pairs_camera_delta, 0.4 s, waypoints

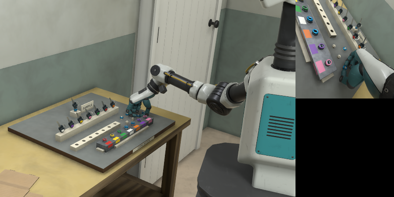R -44 82 1804, -8 92 38, -99 -6 -8, 5, tips 17 31 106, 18 59 107, 7 44 74, -10 40 65, -21 39 59. Base. Camera 773, 9 -92 -38

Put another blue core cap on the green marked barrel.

position x=+1 y=-2 z=-1 rotation rx=+0.0 ry=+0.0 rz=-0.2 grip=-5 thumb thumb_x=+0 thumb_y=+3 thumb_z=-1 index index_x=+0 index_y=-3 index_z=-1 middle middle_x=+0 middle_y=+0 middle_z=-5 ring ring_x=+0 ring_y=+0 ring_z=-4 little little_x=+0 little_y=+0 little_z=-4 | base forward=+0 left=+0 turn_left=+0.0
